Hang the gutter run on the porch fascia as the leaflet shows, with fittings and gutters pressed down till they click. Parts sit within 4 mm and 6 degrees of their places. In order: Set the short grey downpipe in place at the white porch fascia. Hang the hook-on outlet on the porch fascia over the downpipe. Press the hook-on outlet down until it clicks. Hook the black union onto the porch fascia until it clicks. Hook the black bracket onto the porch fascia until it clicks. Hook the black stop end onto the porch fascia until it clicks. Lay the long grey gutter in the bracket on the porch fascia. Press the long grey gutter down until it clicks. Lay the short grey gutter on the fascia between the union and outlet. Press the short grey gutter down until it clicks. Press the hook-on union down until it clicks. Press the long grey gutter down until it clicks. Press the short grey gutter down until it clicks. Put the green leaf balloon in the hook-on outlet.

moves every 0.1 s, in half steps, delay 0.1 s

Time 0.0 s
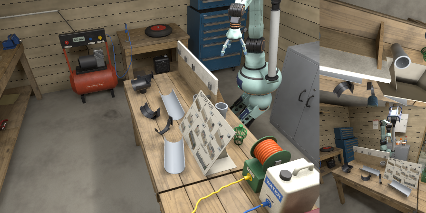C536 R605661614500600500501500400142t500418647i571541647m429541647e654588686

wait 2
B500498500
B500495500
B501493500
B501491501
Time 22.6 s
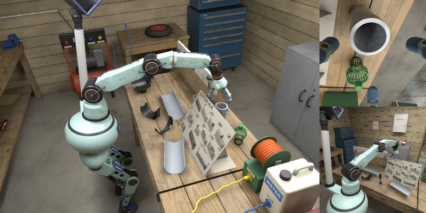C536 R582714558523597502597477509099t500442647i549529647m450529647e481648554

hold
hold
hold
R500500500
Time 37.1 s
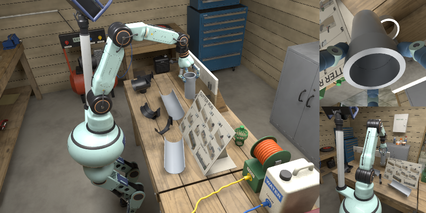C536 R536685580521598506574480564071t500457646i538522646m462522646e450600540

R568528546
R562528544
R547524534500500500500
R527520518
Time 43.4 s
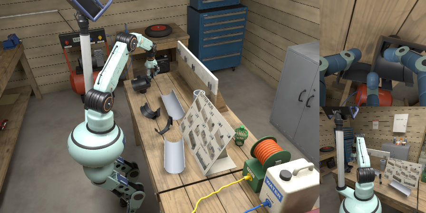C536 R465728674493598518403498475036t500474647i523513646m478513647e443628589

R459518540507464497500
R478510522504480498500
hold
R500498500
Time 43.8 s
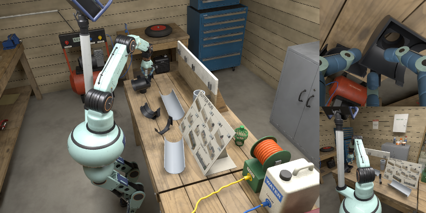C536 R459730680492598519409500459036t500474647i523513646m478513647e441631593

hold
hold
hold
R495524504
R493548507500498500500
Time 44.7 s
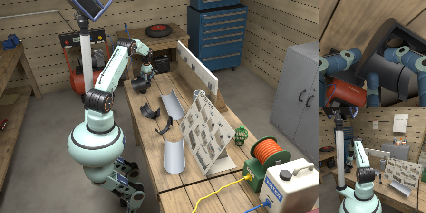C536 R458743682491598519409500458036t500474647i523513646m478513647e441640598

R499522504
hold
hold
hold
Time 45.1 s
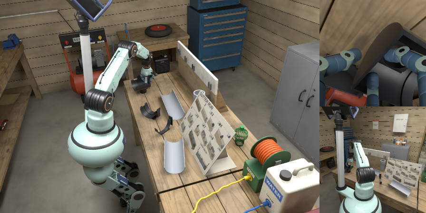C536 R457747683491598519409500458036t500474647i523513646m478513647e441642599

Rt500505500i496498500m504498500
hold
Rt500505500m504497500
Rt500505500i496498500m504497500
Rt500505500i496498500m504497500
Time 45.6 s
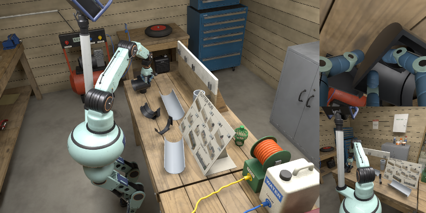C536 R457747683491598519409500458027t500479647i519511646m481511647e441642599

Rt500505500m505498500
Rt500505500i496498500m505498500
Rt500505500i496498500m505498500
Rt500505500m505497500
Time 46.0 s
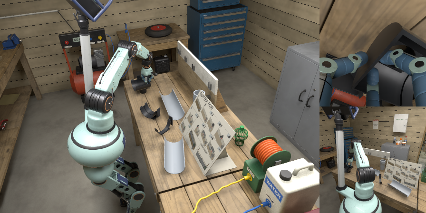C536 R457747683491598519409500458015t500485647i515509646m487508647e441642599

Rt500500499i496498500m505497500
Rt500498500i496498501m505497500
Rt500498500i496498500m501499499
Ri495497500
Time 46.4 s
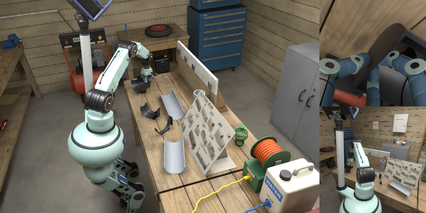C536 R457747683491598519409500458008t500486646i511506647m492505647e441642599

Ri495497500
Ri495497500
Rt500507497i492495495m507496496
Rt500521488i476486480m524486482
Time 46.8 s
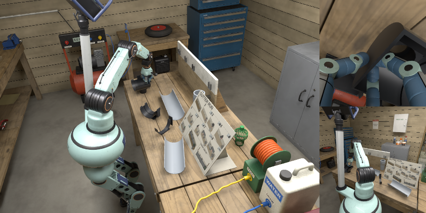C536 R457747683491598519409500458005t500486647i506504648m491505646e441642599

Rt500532477i465479461m536479464
R500486500t500534474i463478456m537479459
R500458500
R513438487500508500500t500532476m536479460
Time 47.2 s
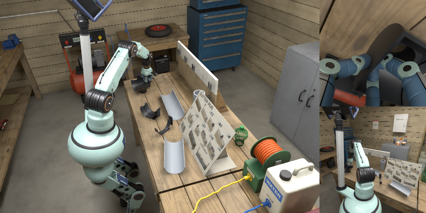C536 R457745683491598519409500458000t500490645i504503645m495504644e441639598

R536434464499522502500
R557440444498534503500
R568452435499540504500
R573462431499542504500
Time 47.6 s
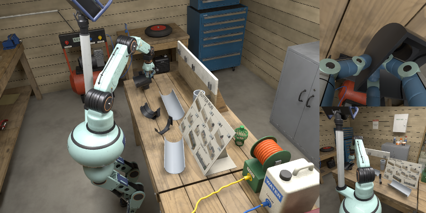C536 R466732674494598520403499476000t500490644i504503645m495504644e444628588

R575464430498544503500
R574464429498544503500
R575464427499544504500
R575464430499544504500
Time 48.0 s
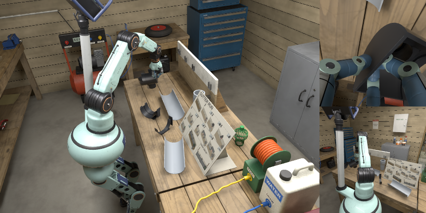C536 R483724659498598521400496509000t500490644i504503645m495504644e449619577

R574466432499544504500
R575464430499544504500
R575464427502544504500
R574464429502544504500
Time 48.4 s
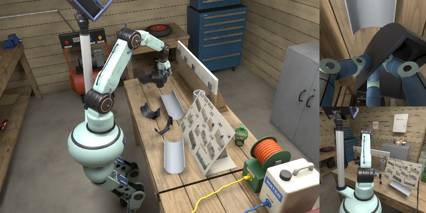C536 R499717644502598522409493541000t500490644i504503645m495504644e453613567

R574464429502544504500
R574464429502544504500
R575464427504544505500
R573466431504544505500
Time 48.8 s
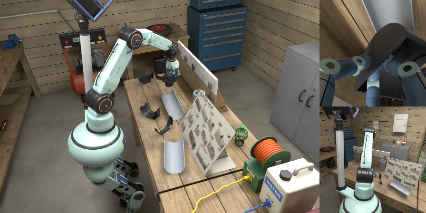C536 R515709628507597523428489568000t500490644i504503645m495504644e455610558

R575464430505544503500
R575464430505544503500
R574464429507544504500
R567468436507538504500
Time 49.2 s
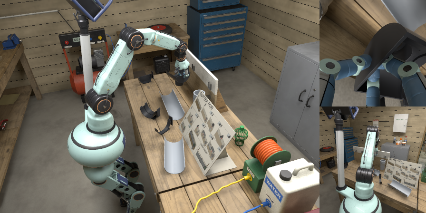C536 R532701613511597524455484588000t500490644i504503645m495504644e459609551

R553474449505532503500
R534484467503522502500
R513494487
hold
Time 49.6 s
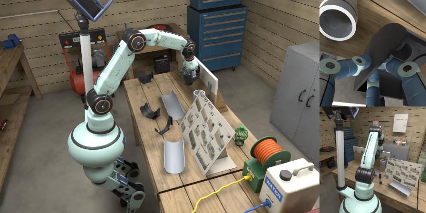C536 R542697603514596524474480594000t500490644i504503645m495504644e461609548

hold
hold
hold
R516500472498500499500
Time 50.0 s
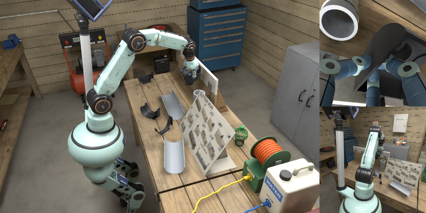C536 R542697603514596524474480595000t500490644i504503645m495504644e461609548

R535500444
R549500422497500501500
R554502416496500499500
R547504426
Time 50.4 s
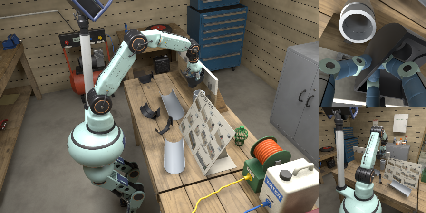C536 R550697590514596522474482595000t500490644i504503645m495504644e465611543

R536508442498500499500
R519514467498500499500
R507520490
R500528500
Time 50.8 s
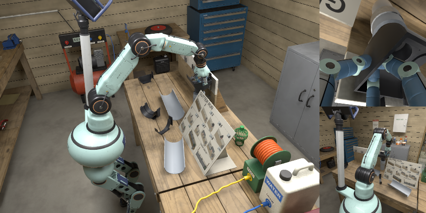C536 R556700580515597521474483595000t500490644i504503645m495504644e468613541

R499536502
R499538502
R500534500
R500520500
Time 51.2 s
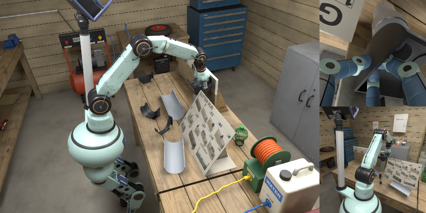C536 R556707580515597521474484595000t500490644i504503645m495504644e470615542

hold
hold
Rt500524483i469482470m529482472
R500500500t500509496i488493492m511493493
R498498499t500499500i501500500m499500500
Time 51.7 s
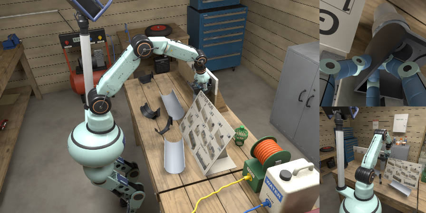C536 R556709580515597521474484595000t500490645i505504646m495504644e470615542

R498496499t500497500i502501500m498501500
R497486501t500495499i504502499m496502499
R494472501500502500500t500483501i516508500m486507501
R491460503499512504500t500482501m485507501
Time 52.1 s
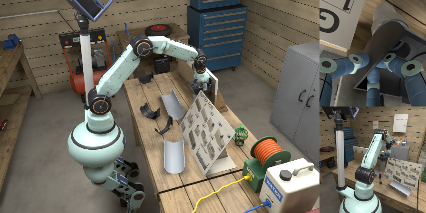C536 R556706580515597521475484595012t500482645i510507646m490507644e469614541

R489458509499522509500t500490501i513507501m488506502
R491472521497538512500t500499500m493503501
R494490530496552517500
R495500533495556518500
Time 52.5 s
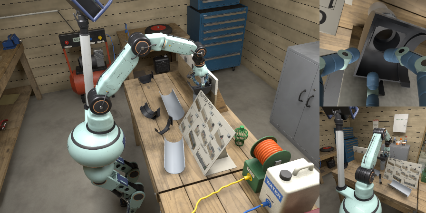C536 R554699584511598515503484599037t500472646i523513647m477513646e469614544

R495502533493558517500
R492500533492560516500
R493500532491558513500t500500501
R495504533491558513500
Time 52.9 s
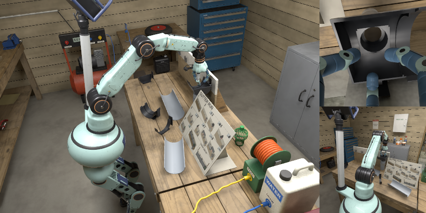C536 R552700591504600506545493589038t500473646i523513647m477513646e472621550

R496514531491556511500
R496538521493536507500
R498560511498518503500
R499562504500508500500
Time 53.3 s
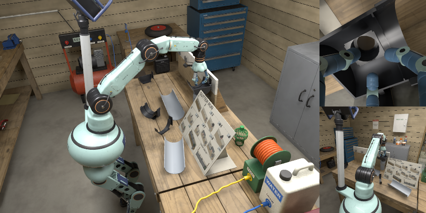C536 R551707595499600500569501572038t500473647i523513647m477513646e476628555

R500552500500502500500
R498534499
R502516501
R506508502m499501501
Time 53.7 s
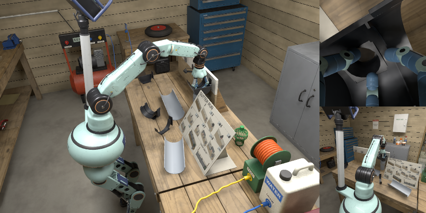C536 R551715595499600500570500572037t500473647i523513647m477512646e477630556

R511512502m499502501
R511518502
R509522504m497505502
R509530504i501502501m496507502
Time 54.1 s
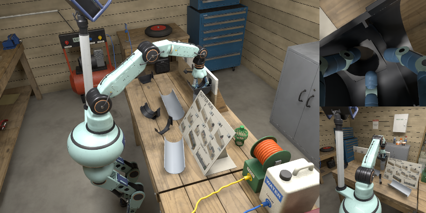C536 R552715596502600500570499571034t500473647i522512646m479508645e478631556

R509536501m495508502
R509542501i502504502m494510503
R511546502m493511503
Ri505505503m491513504
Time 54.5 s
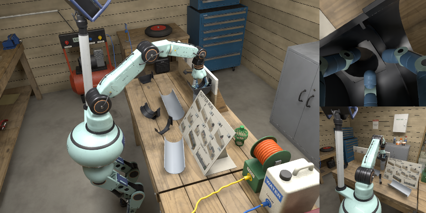C536 R552716596503600501570497571030t500473647i519510644m480506645e477630556

Rm490514504
R511538502i510508505m488517504
Ri511509506m486518505
R511536502t500506500i504504505m497510504
R504526501i502502504m500505503
R500516500t500506499i501501503m501504502
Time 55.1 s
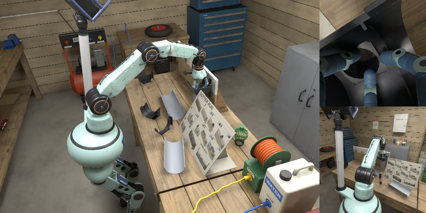C536 R552717596503600501570497571026t500476647i518509644m483505645e477630556

R496504499t500504500i500500503m501504502
R494492498t500503500i499500502
R495480497t500507498i495496498m509498497
R498470499t500521489i477486485m525486484
